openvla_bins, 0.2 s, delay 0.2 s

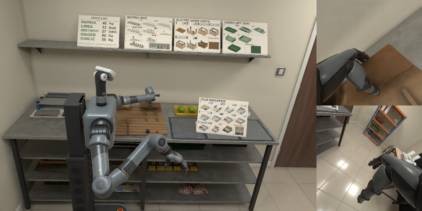R 92 356 1420, -6 90 44, 100 3 7, 96, tips 16 -10 123, 29 103 124, 6 104 125, -18 104 121. L -82 -5 2485, -6 89 45, 7 46 -89, 92, tips 16 6 123, 29 -102 124, 6 -103 124, -18 -103 121. Base. Camera 1131, 6 -90 -43

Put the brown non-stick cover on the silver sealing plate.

128 128 128 128 128 128 254 128 128 128 128 128 128 128 128 128 128 128 128 117 105 110 127 144 135 205 129 128 128 128 128 128 128 128 128 128 128 128 128 128 128
